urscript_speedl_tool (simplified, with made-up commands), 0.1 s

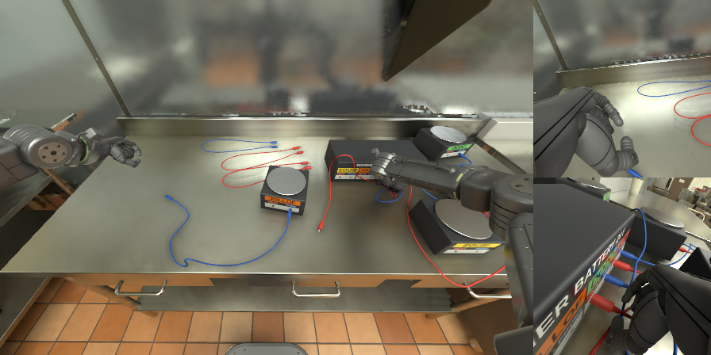R 452 536 494, 2 93 38, 100 0 -5, 11, tips 14 23 91, 14 56 92, 5 37 62, -8 34 56, -17 32 50. L -361 354 426, 50 84 20, 34 2 -94, 8, tips 15 -25 90, 15 -54 91, 5 -36 62, -8 -34 55, -18 -33 50. Base. Head 0 45. Camera 562, 0 71 71, 100 0 0

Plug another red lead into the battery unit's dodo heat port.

right: speedl(in_tool([-0.007, 0.000, -0.094, 0.00, 0.00, 0.00]), a=5)
right: rq_move(221)
right: set_thumb([0.000, 0.000, 0.000])
right: set_index([0.006, -0.013, 0.000])
right: set_middle([0.000, 0.000, 0.000])
right: set_ring([0.000, 0.000, 0.000])
right: set_little([0.000, 0.000, 0.000])
left: speedl(in_tool([0.000, 0.000, 0.000, 0.00, 0.00, 0.00]), a=5)
left: rq_move(229)
left: set_thumb([0.000, 0.000, 0.000])
left: set_index([0.000, 0.000, 0.000])
left: set_middle([0.000, 0.000, 0.000])
left: set_ring([0.000, 0.000, 0.000])
left: set_little([0.000, 0.000, 0.000])
set_base([0.000, 0.000, 0.00])
set_head([0.00, 0.00])
